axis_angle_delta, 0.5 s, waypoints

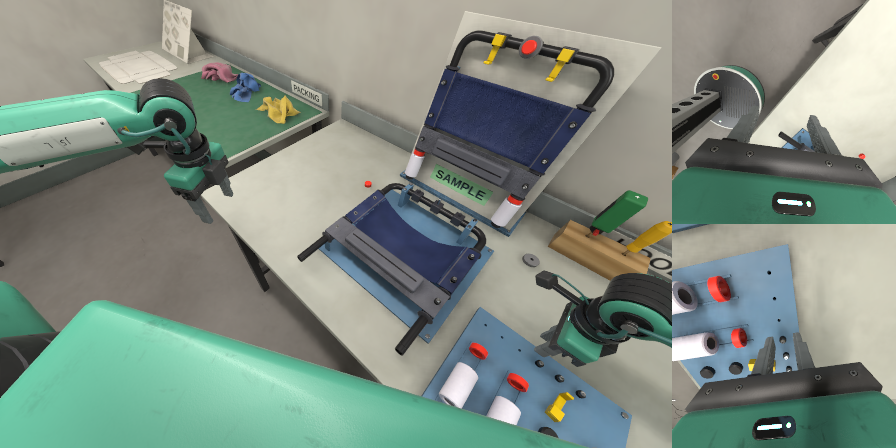R 375 -363 887, 0 0 -100, 87 -49 0, 27. L 430 368 1051, 0 0 -100, 100 -1 0, 72. Base. Head 15 51. Camera 127 19 1452, 61 16 -78, 26 -97 0

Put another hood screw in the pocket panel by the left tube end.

right position: -2.0 -2.0 -2.4; rotation: -0.97 0.24 -0.02 0.1
left position: 0.1 0.0 -0.1; rotation: -0.67 0.73 -0.13 0.1
base: 0.0 0.0 0.0
